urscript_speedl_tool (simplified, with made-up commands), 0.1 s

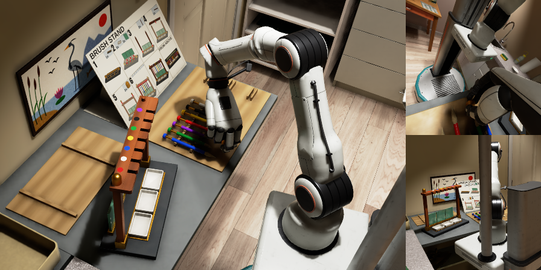R 154 1196 1104, -2 100 1, 29 2 -96, 12, tips 22 48 176, 33 81 177, 8 82 178, -13 57 86, -29 57 77. Base. Camera 2159, 5 73 69, 100 -7 0

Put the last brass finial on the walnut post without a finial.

speedl(in_tool([-0.042, -0.007, -0.089, 0.11, -0.42, -0.44]), a=5)
rq_move(255)
set_thumb([-0.001, 0.027, -0.009])
set_index([-0.002, -0.022, -0.010])
set_middle([0.002, -0.013, -0.008])
set_ring([0.000, 0.000, -0.012])
set_little([0.000, 0.006, -0.010])
set_base([0.000, 0.000, 0.00])
